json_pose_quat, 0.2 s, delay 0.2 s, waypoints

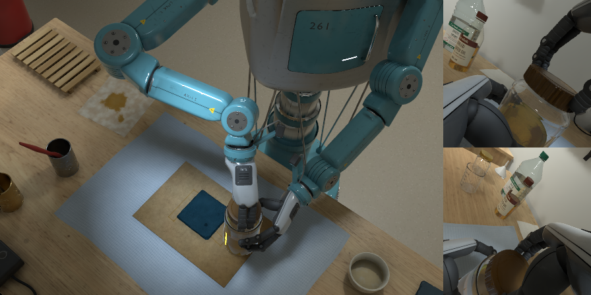R 473 -252 181, 0 1 -100, 100 -10 0, 65, tips 14 7 124, 21 87 125, 4 87 125. L 473 -253 98, -7 -96 -28, -100 8 0, 78, tips 15 -1 124, 21 -94 126, 4 -95 125. Camera 957 -380 1182, -54 8 -84, 12 99 2
{"right": {"position": [0.473, -0.252, 0.181], "rotation": [0.003, -0.741, -0.671, -0.001], "gripper": 0.065, "thumb": [0.014, 0.007, 0.124], "index": [0.021, 0.087, 0.125], "middle": [0.004, 0.087, 0.125]}, "left": {"position": [0.473, -0.253, 0.098], "rotation": [0.441, 0.543, -0.586, 0.409], "gripper": 0.078, "thumb": [0.015, -0.001, 0.124], "index": [0.021, -0.094, 0.126], "middle": [0.004, -0.095, 0.125]}}

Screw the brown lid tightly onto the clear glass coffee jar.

{"right": {"position": [0.475, -0.252, 0.178], "rotation": [0.001, -0.950, -0.311, -0.004], "gripper": 0.050, "thumb": [0.018, 0.048, 0.116], "index": [0.020, 0.060, 0.121], "middle": [0.004, 0.071, 0.123]}, "left": {"position": [0.474, -0.252, 0.098], "rotation": [0.438, 0.547, -0.586, 0.406], "gripper": 0.064, "thumb": [0.017, -0.043, 0.119], "index": [0.020, -0.067, 0.125], "middle": [0.004, -0.079, 0.124]}}
